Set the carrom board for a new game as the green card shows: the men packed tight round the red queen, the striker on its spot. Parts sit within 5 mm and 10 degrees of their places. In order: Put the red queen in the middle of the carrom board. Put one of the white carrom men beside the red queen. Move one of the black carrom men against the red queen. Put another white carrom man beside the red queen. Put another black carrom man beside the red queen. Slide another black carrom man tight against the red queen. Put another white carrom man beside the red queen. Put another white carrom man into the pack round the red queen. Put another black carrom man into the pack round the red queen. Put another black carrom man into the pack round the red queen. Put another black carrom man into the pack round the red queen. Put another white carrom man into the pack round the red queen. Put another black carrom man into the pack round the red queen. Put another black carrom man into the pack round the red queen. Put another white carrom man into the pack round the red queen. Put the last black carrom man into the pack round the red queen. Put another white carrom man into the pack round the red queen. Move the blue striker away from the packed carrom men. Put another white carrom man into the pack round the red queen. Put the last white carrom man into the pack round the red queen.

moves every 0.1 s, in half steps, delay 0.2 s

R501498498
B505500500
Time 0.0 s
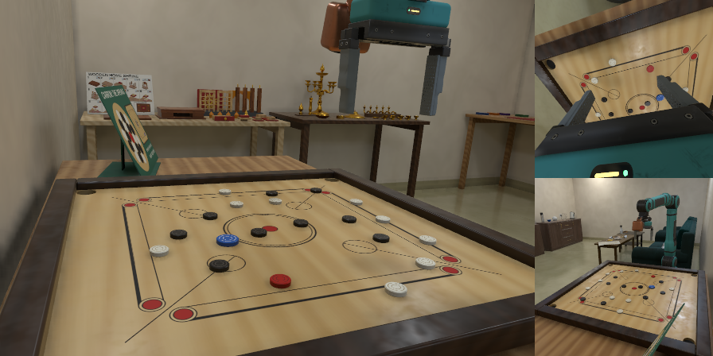C514 R540512376500600500406500467110

B518500500
B535500500
B546500499
B548500499
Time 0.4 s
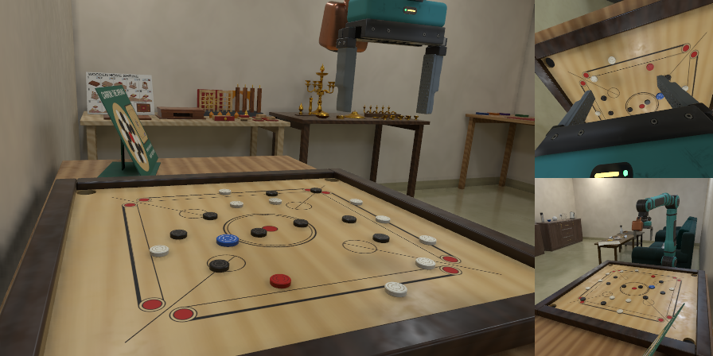C514 R539512380500600500406500467110

B540500500
B525500500
hold
hold
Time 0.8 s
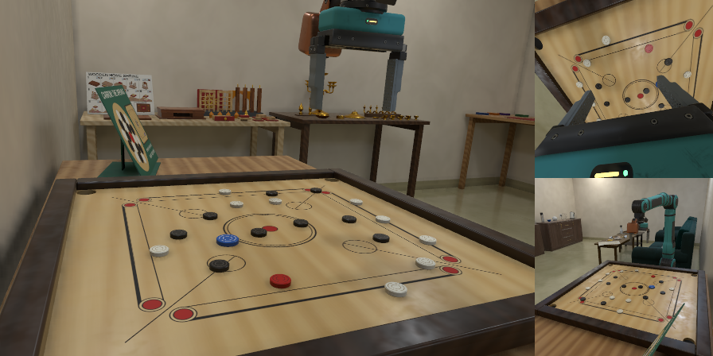C514 R533512397500600500406500467110

hold
hold
hold
hold
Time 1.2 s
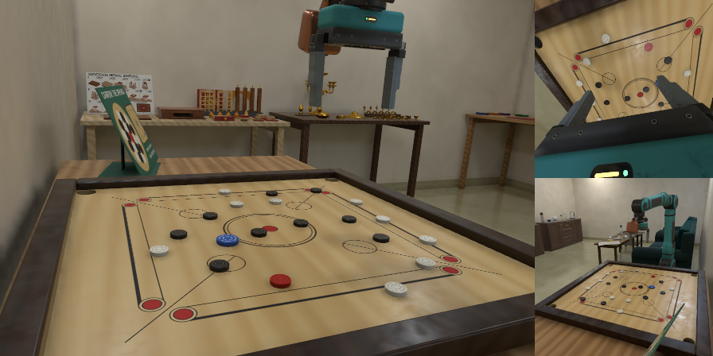C514 R533512397500600500406500467110

hold
R490520492500502500460
R481546489500506500460
R466580482500510500460
R455606478500512500500
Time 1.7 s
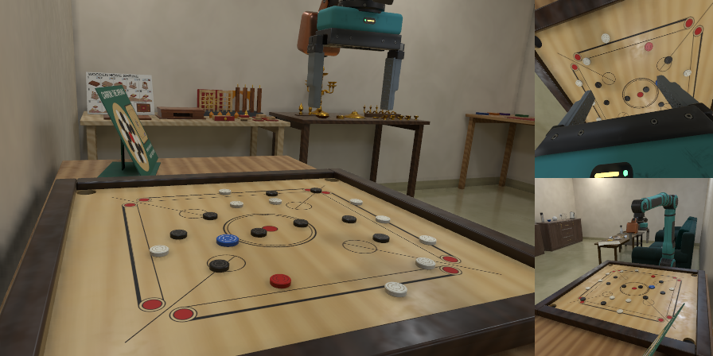C514 R532512398500600500406500467110

R447624475500514500500
R442634472500516500460
R442638471500516500467
R442638468502516501500
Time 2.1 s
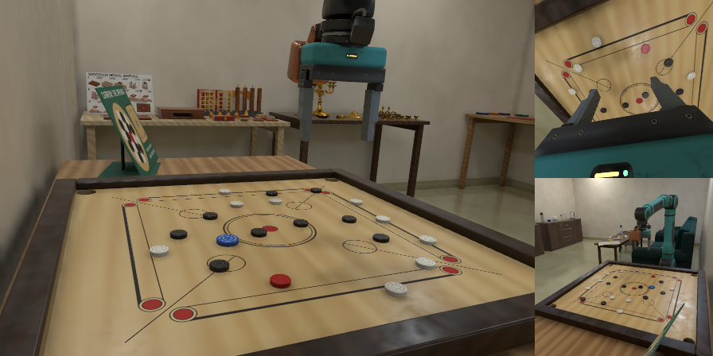C514 R527526395500600500404500473079

R443636470502516500500
R445630472502516500500
R450616474500514502500
R457598476500512502500
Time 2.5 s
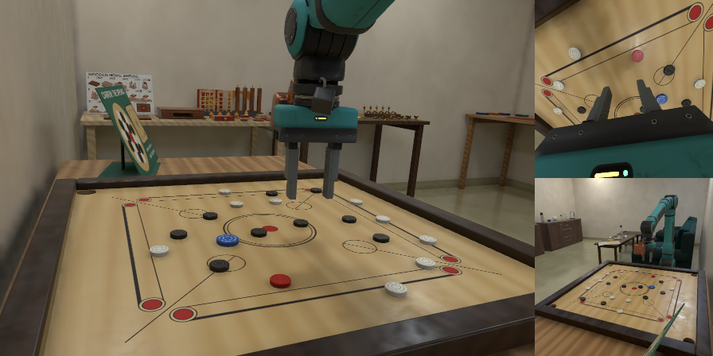C514 R518547391500600500402500481046

R469576481
R478554487500506500500
R487534492
R493516495
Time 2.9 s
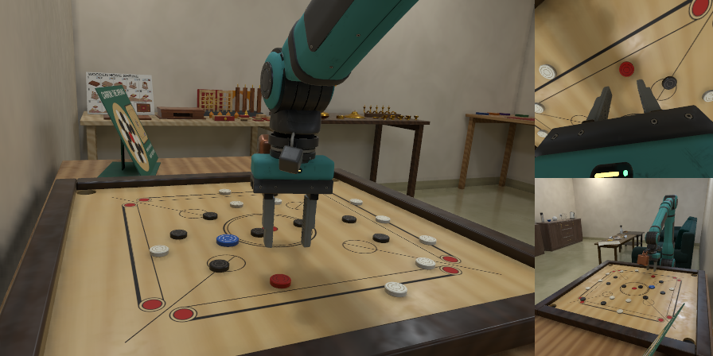C514 R511564388500600500401500487046

R496506496
hold
hold
hold
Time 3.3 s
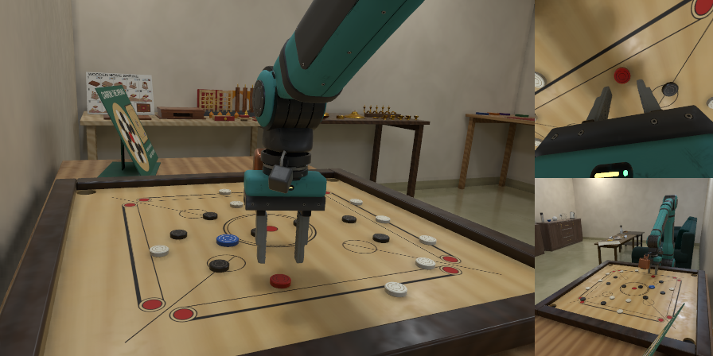C514 R509568387500600500401500489046

hold
hold
R500496498
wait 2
R502512498
R502528498
R502536498
R502534498
R502524500
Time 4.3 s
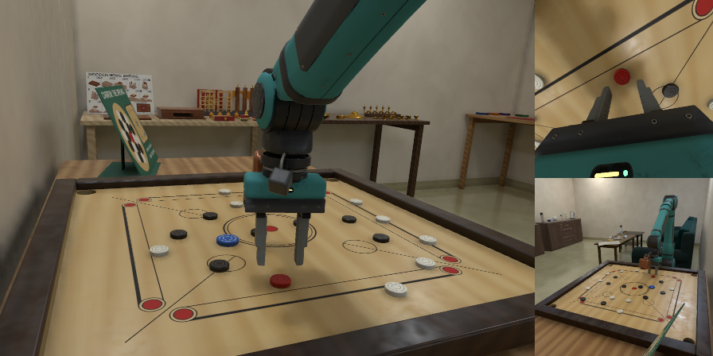C514 R509569387500600500401500489046

R500516498
hold
hold
hold
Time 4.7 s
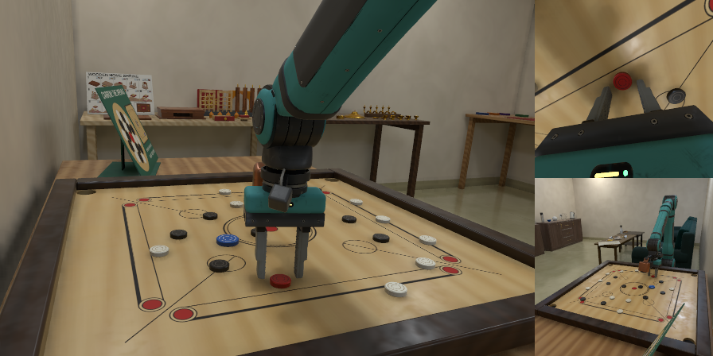C514 R510574387500600500401500489046

R502498498500500500482
hold
hold
R500498500
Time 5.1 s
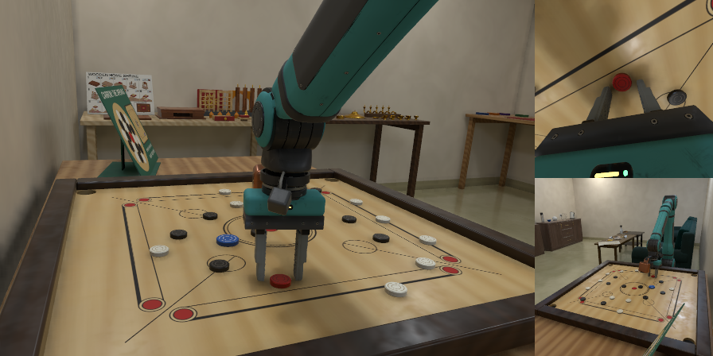C514 R509575387500600500401500489040

R500496502
R499484512
R499472528
R498466556
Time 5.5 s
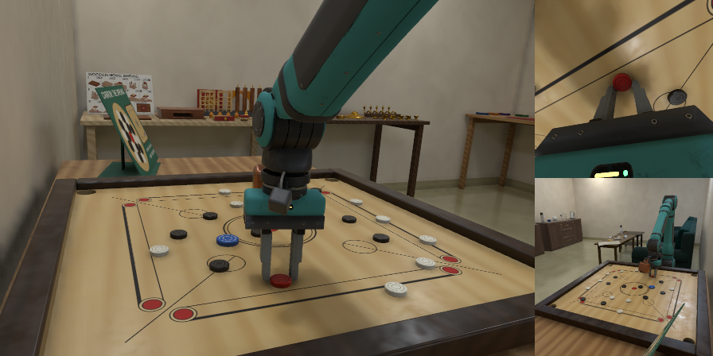C514 R509575387500600500401500489030

R496468588
R493476616
R493482638
R493488648
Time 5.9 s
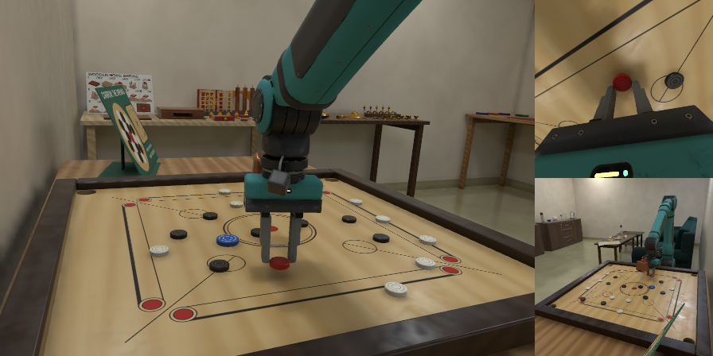C514 R509570395500600499401500489030

R493492654
R493500654
R493506650
R493510636
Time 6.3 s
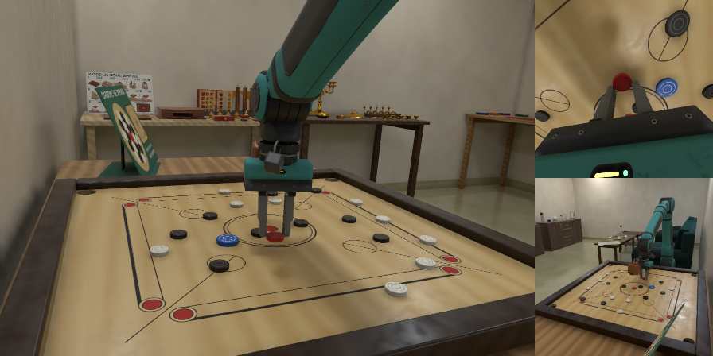C514 R508569417500600499401500489030

R493512616
R495510584
R498508554
R499502528
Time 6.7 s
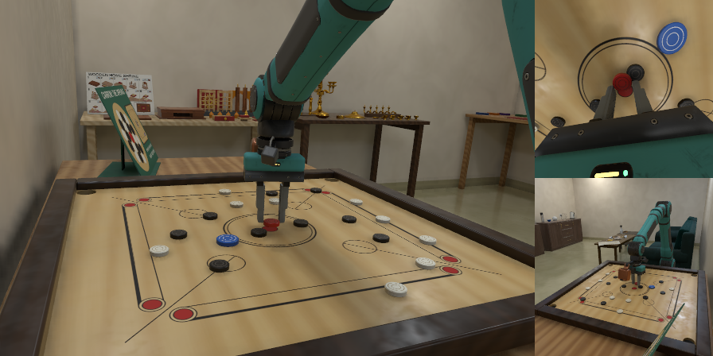C514 R507571438500600499401500489030

R501500512
hold
hold
hold
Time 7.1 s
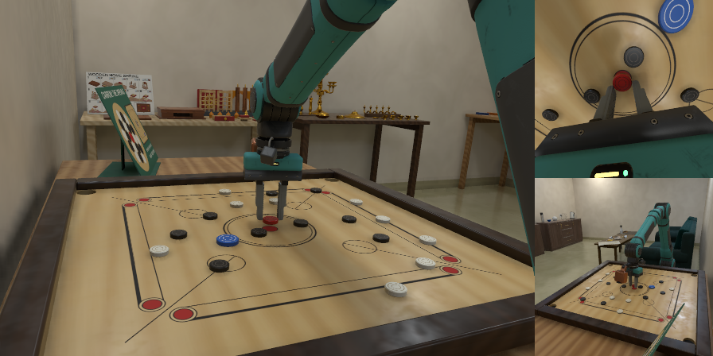C514 R506571443500600499401500489030

R500508500502502500500
R500518498
R498520498
R498516498500500500500
hold
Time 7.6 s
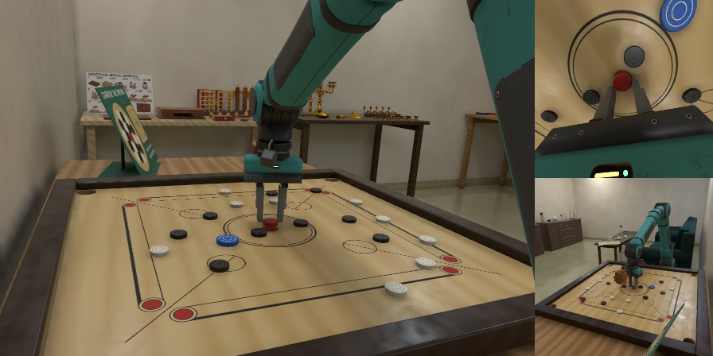C514 R507573443500600500401500490030

R500502500500500500515
hold
hold
hold
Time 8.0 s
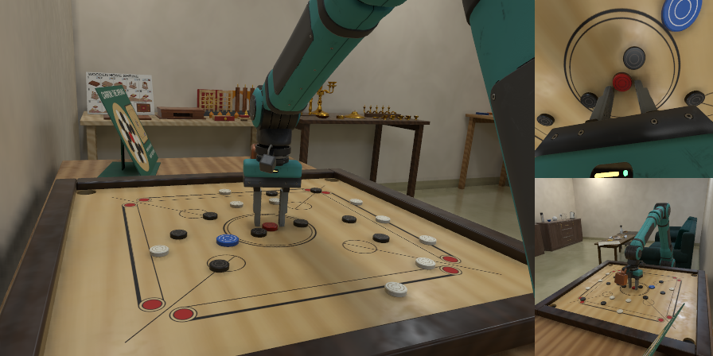C514 R506575443500600500401500490046

R500496498
R500484500
R504474500
R523470488500506500500
R551474473500512500500
R583478454500518500500
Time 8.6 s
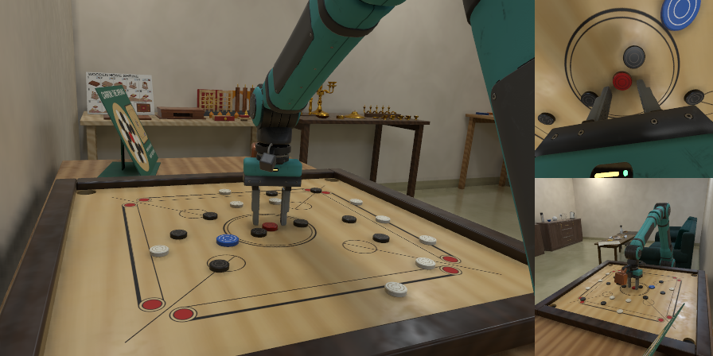C514 R506574443500600500401500490045

R609480439500524500500
R626484429500528500500
R634486424500530500500
R639490421500532500500
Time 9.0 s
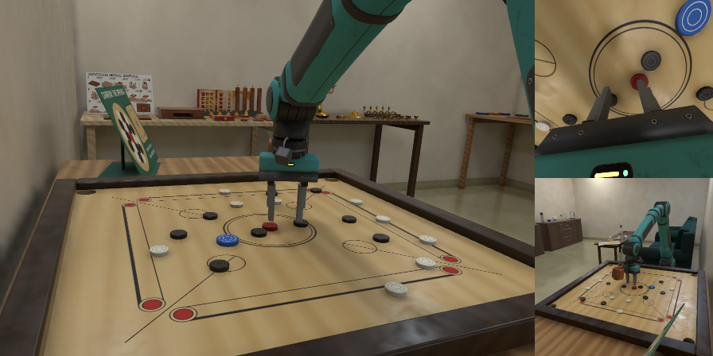C514 R516570439500600500400500497045

R638494419500532500500
R639498419500532498500
R641500420500532498500
R638504420500532498500
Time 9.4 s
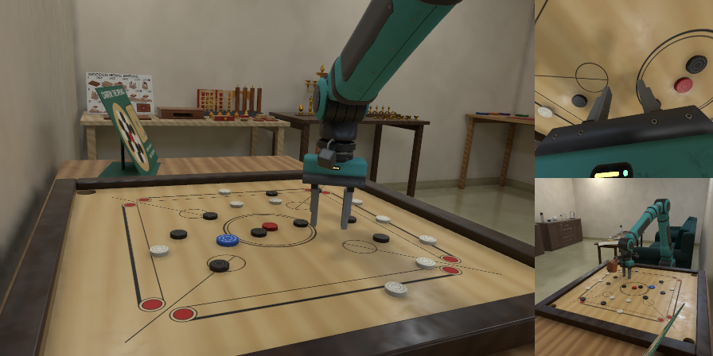C514 R536569427499600500401499513045

R634508423500530498500
R620510431499528498500
R603510441499522498500
R576508456499516498500
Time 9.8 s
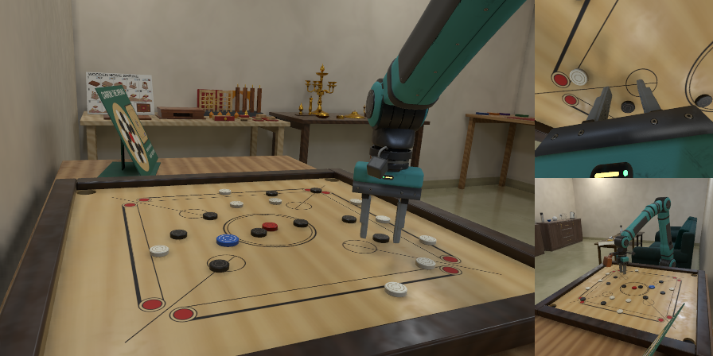C514 R557570416499600500405499530045

R550504470499510498500
R527502482
hold
R502498495500502500500
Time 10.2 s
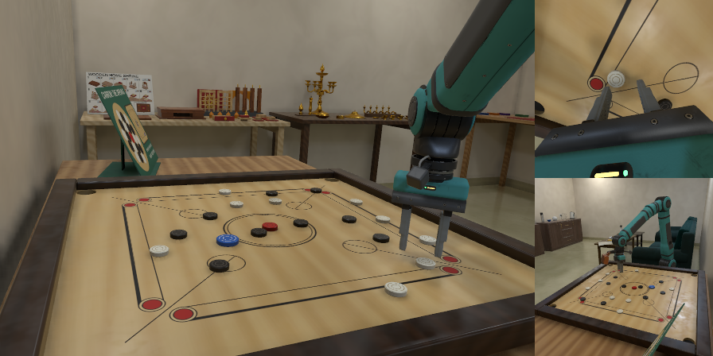C514 R571571408500600500408500539045

hold
R499498498
hold
hold
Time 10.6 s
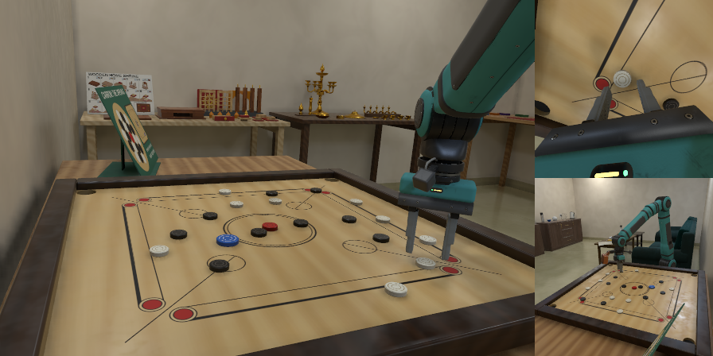C514 R572572407500600500409500541045

R499508498
R499516498500498500500
R499520498
R499516498
hold
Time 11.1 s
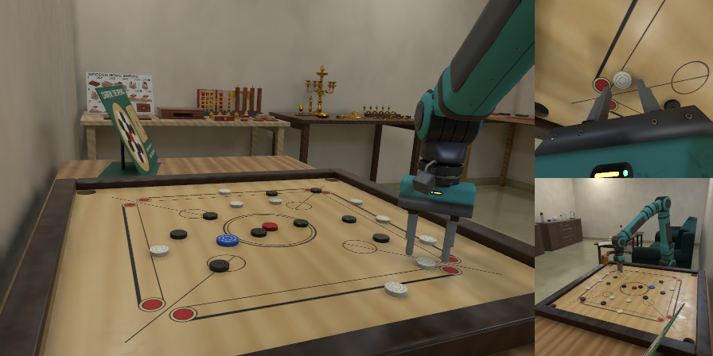C514 R573573407500600500409500541045

hold
hold
R499498498502500499482
hold
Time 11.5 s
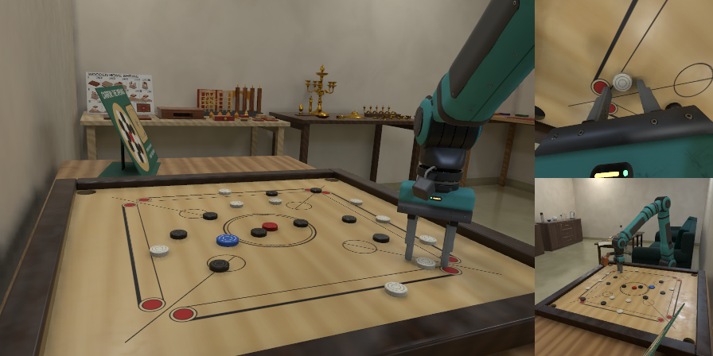C514 R573575407500600500408500540045

hold
R499496498500500500500
R492490501
R482478508
R462470519500504500500
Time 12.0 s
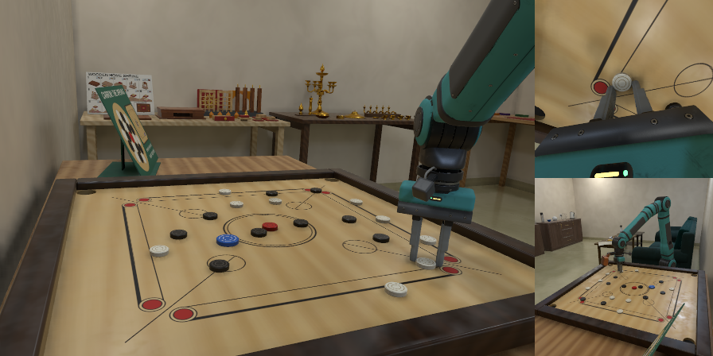C514 R573575407500600500408500540030

R440468533500512500500
R415472546500522500500
R397478558500528500500
R382482565500532500500
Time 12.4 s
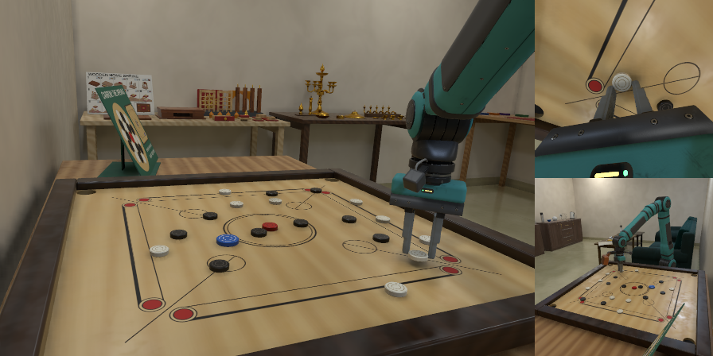C514 R568572409500600500409500542030

R377486567500534500500
R373492569500536500500
R372496570501538502500
R372502569501536502500
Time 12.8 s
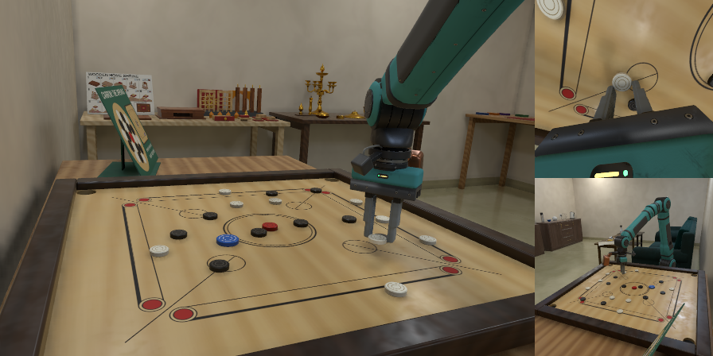C514 R553569419500600499417501555030

R375506568501536502500
R383508564500534500500
R396510557500530500500
R417510545501524501500
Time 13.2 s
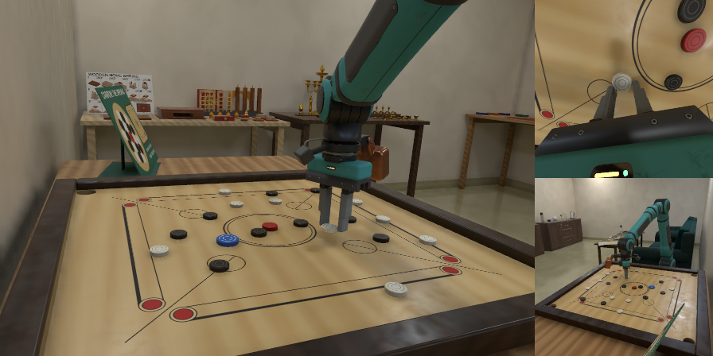C514 R534570429500600500429500570030

R443508530502516501500
R465504515
R484500508
hold
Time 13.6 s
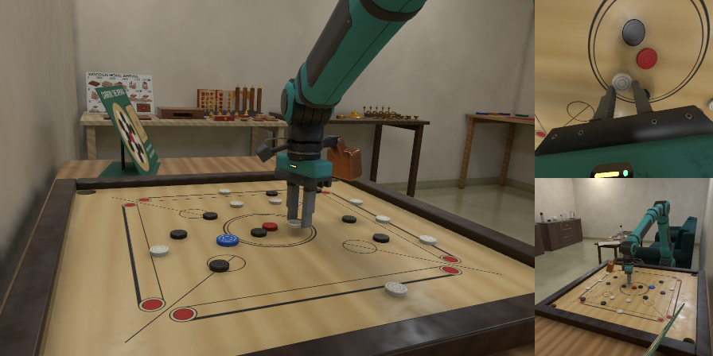C514 R520571437500600500439500579030

hold
hold
hold
R498508499500502500500
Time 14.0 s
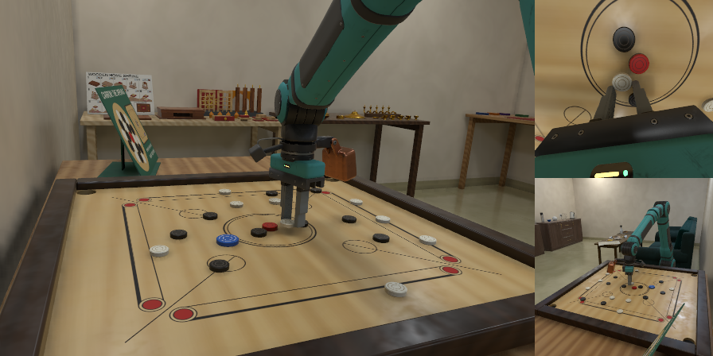C514 R518572439500600500440500580030

R498518499
R496522499
R492516501
hold
R494502501500500500515
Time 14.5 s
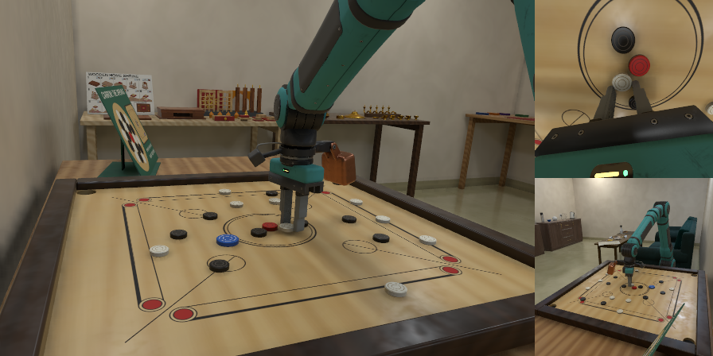C514 R517574439500600500441500581030

hold
hold
hold
R498494499
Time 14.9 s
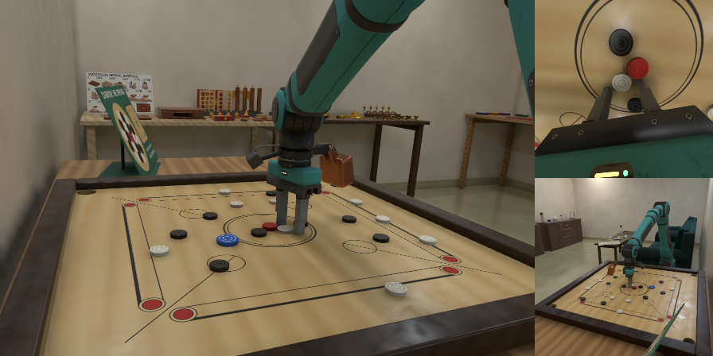C514 R517575439500600500441500581045

R498484499
R502472501
R514468515
R529470531
R542484548
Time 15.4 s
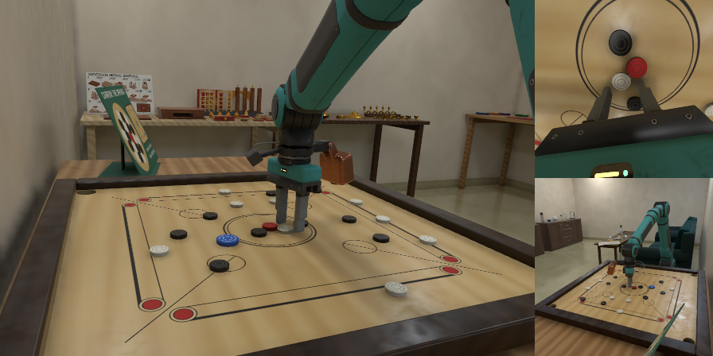C514 R516573439500600500441500581045

R549494555
R542502548
R530504534
hold
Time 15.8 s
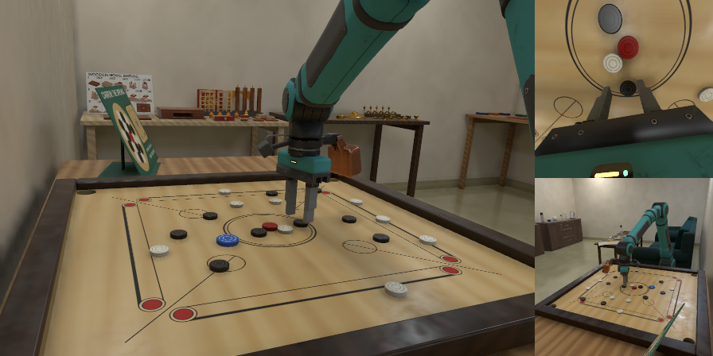C514 R522571446500600500441500581045

hold
hold
hold
hold
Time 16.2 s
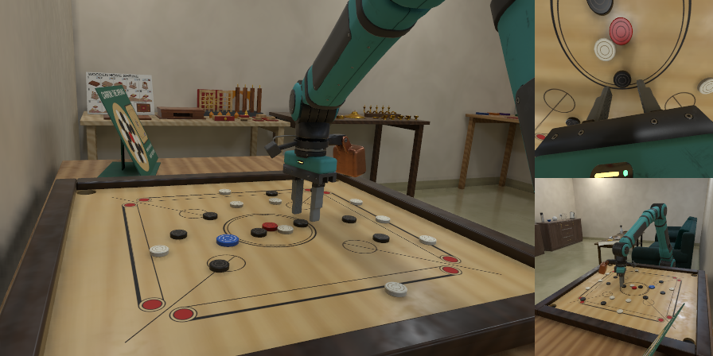C514 R525572449500600500441500581045

R500508500
R501518498
R501520498
R501516498
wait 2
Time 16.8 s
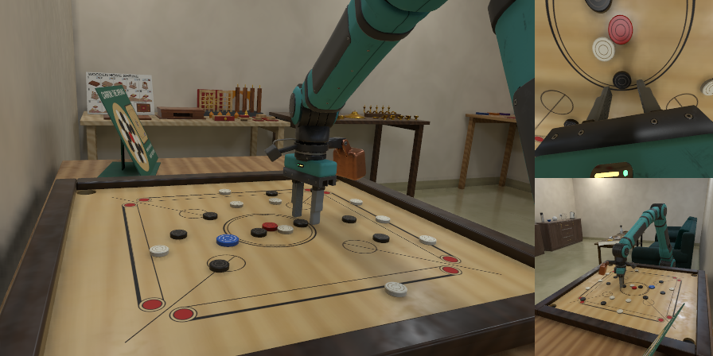C514 R525574449500600499441500581045

hold
R498498499500500500483
hold
hold
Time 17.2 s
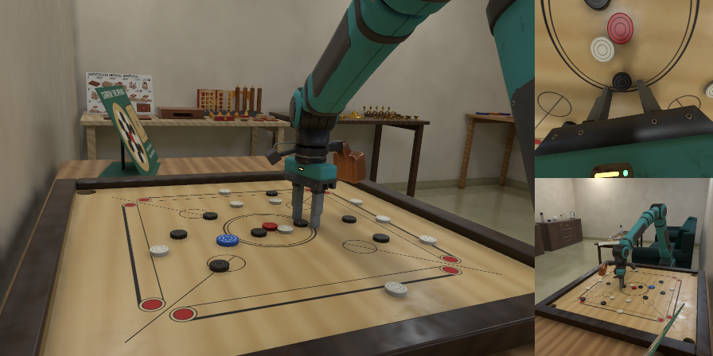C514 R525575449500600500441500581045

hold
R498494499
R494484498
R484472495
R464470491
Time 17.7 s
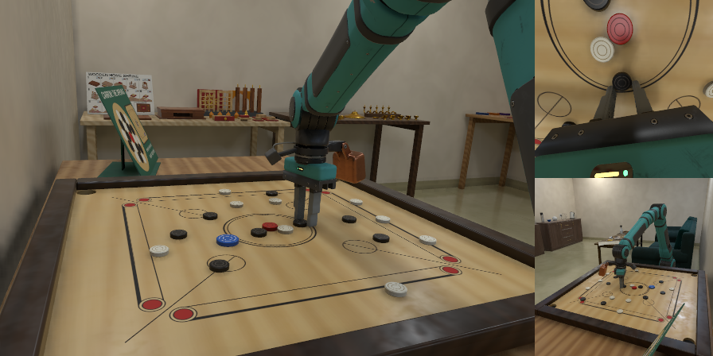C514 R525575450500600499441500581030

R448476490
R448488490
R459498492
hold
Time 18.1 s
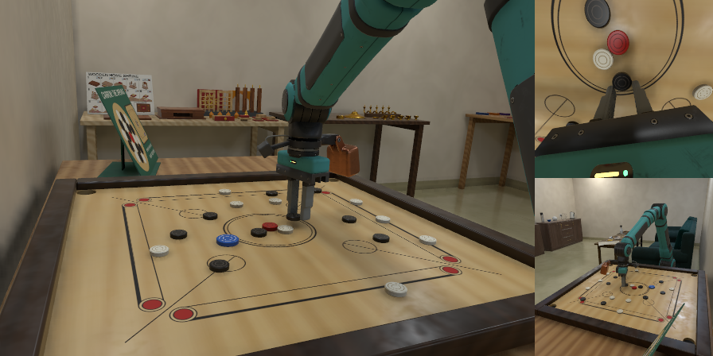C514 R520571449500600500441500581030

hold
hold
hold
hold
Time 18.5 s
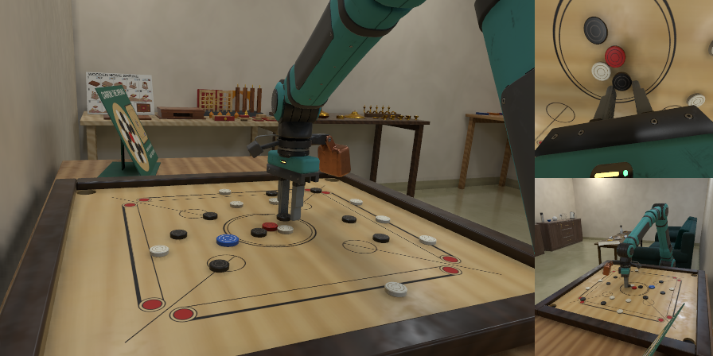C514 R516572448500600500441500581030

R498508499
R497518498
R496520495
R494516491
hold
R498502493501500498515
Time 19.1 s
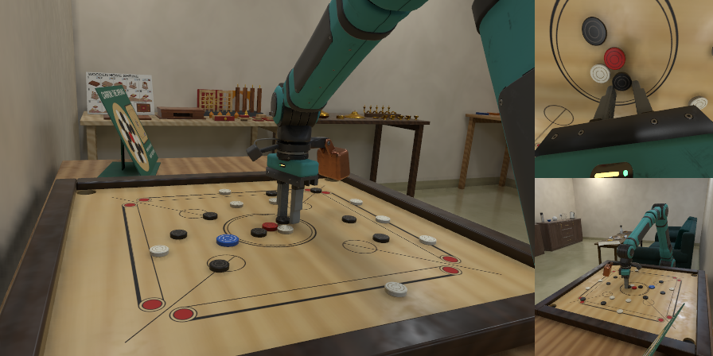C514 R516574448500600499441500581030

hold
hold
hold
R500494497
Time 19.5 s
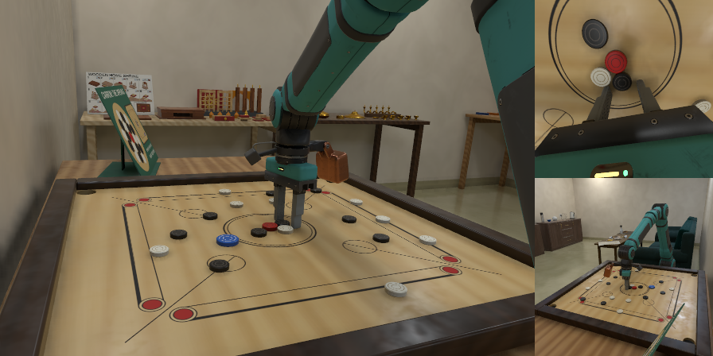C514 R516575447500600500441500581045

R504484501
R509472509502498501500
R506466536502488501500
R499466566500476500500
R489472602500462500500
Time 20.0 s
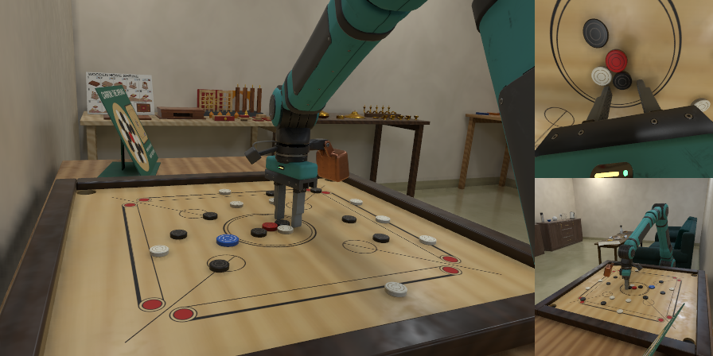C514 R516574447500600500441500581045

R484480626500452500500
R480490640500448500500
R481498643500446500500
R482508632500450500500
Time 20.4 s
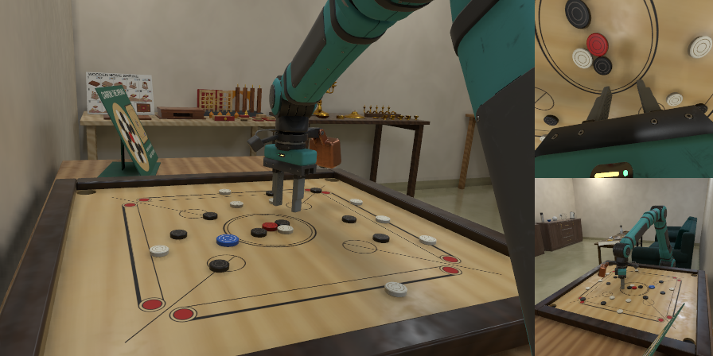C514 R515570460500600500429500571045

R485512614501456502500
R489512583501466502500
R492508555501478502500
hold
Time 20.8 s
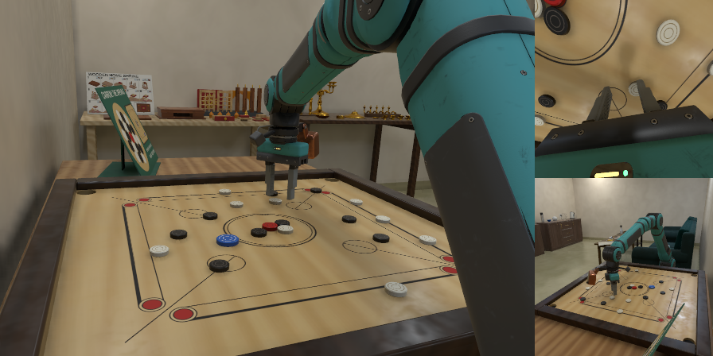C514 R513570480500600499413501549045

hold
R499498503502498499500
hold
hold
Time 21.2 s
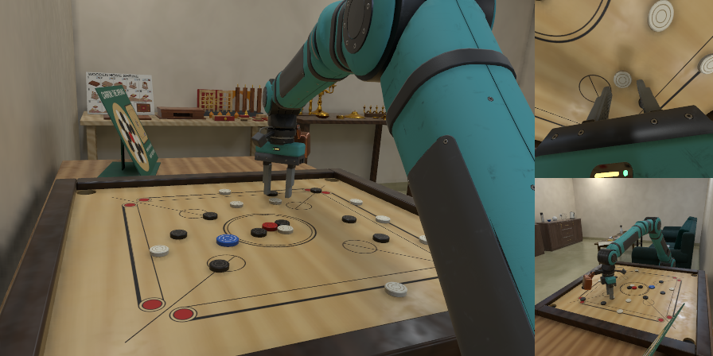C514 R512572487500600499409500541045

hold
R499508498
R499518498
R500522500
R500516500
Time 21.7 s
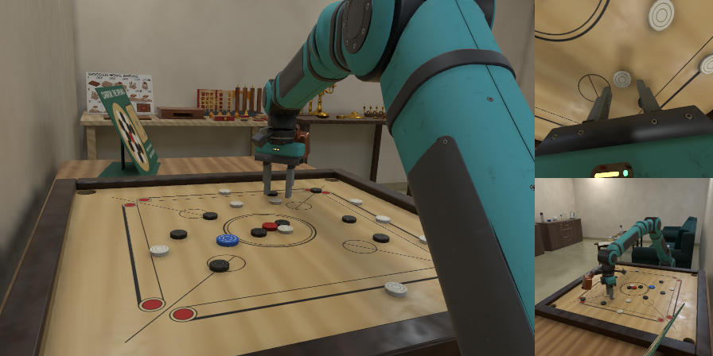C514 R512572488500600500408500540045

R499508498
hold
hold
R499498498500500500483
